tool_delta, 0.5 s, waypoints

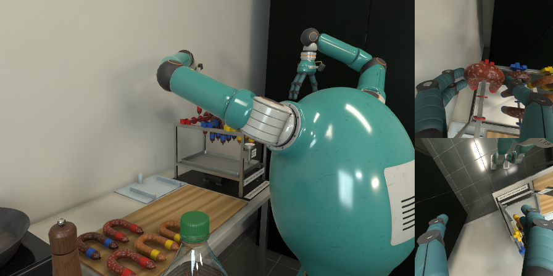R 417 102 1244, 0 100 0, -83 0 -55, 126, tips 0 -75 146, 12 74 147, -12 74 147. L -15 120 1347, 33 67 66, 87 5 -48, 65, tips 0 43 145, 12 -41 147, -12 -38 146. Base. Camera 504, 0 23 97, 100 -1 0

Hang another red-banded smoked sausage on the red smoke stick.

R500500500 L439503556500504497485t500483498i500515498m500512498
